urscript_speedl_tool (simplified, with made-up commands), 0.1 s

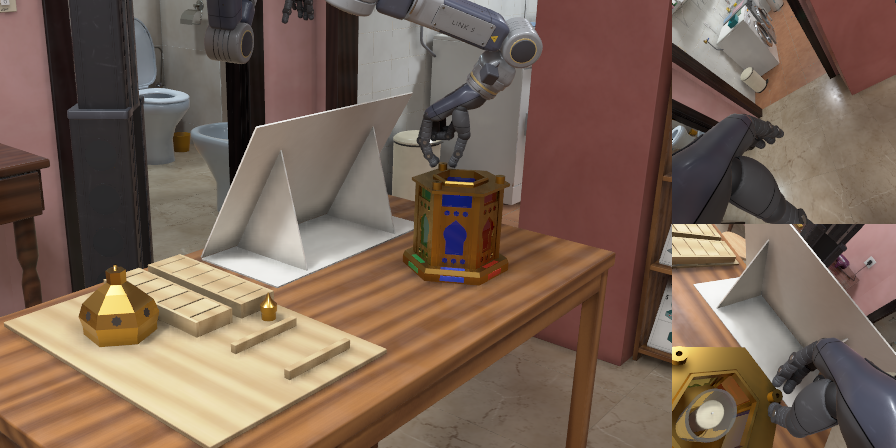R 194 374 1431, 0 100 1, -94 0 35, 18, tips 15 31 125, 24 63 126, 6 63 126, -10 40 66, -21 39 60. L -96 199 2169, 0 100 0, -48 0 -88, 96, tips 15 12 123, 21 -106 124, 4 -106 125, -13 -107 122, -28 -104 102. Base. Camera 553, 0 33 94, 100 -1 0

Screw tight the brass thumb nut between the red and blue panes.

right: speedl(in_tool([0.003, -0.010, 0.000, 0.01, 0.03, -0.09]), a=5)
right: rq_move(207)
right: set_thumb([0.000, 0.000, 0.000])
right: set_index([0.000, 0.000, 0.000])
right: set_middle([0.000, 0.000, 0.000])
right: set_ring([0.000, 0.000, 0.000])
right: set_little([0.000, 0.000, 0.000])
left: speedl(in_tool([0.000, 0.000, 0.000, 0.00, 0.00, 0.00]), a=5)
left: rq_move(0)
left: set_thumb([0.000, 0.000, 0.000])
left: set_index([0.000, 0.000, 0.000])
left: set_middle([0.000, 0.000, 0.000])
left: set_ring([0.000, 0.000, 0.000])
left: set_little([0.000, 0.000, 0.000])
set_base([0.000, 0.000, 0.00])
